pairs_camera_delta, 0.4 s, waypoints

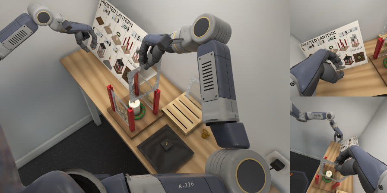R 2 -98 657, -34 61 71, -55 -75 38, 0, tips 15 42 124, 23 54 125, 5 53 125, -10 42 56, -22 42 51. L -239 -214 927, 19 67 71, -65 63 -42, 18, tips 15 -31 124, 24 -64 125, 7 -63 125, -10 -40 66, -22 -39 60. Base. Camera 900, 1 -55 -83

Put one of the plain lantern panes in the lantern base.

R: position x=-3 y=+9 z=+11 rotation rx=-0.1 ry=-0.8 rz=-1.2 thumb thumb_x=+2 thumb_y=+18 thumb_z=-7 index index_x=-2 index_y=-9 index_z=-4 middle middle_x=+0 middle_y=-9 middle_z=-5 ring ring_x=+0 ring_y=+0 ring_z=+0 little little_x=+1 little_y=-1 little_z=+1 | L: position x=+0 y=+0 z=+0 grip=-1 thumb thumb_x=+0 thumb_y=-1 thumb_z=+0 index index_x=+0 index_y=+0 index_z=+0 middle middle_x=+0 middle_y=+1 middle_z=+0 ring ring_x=+0 ring_y=+0 ring_z=+0 little little_x=+0 little_y=+0 little_z=+0 | base forward=+0 left=+0 turn_left=+0.0
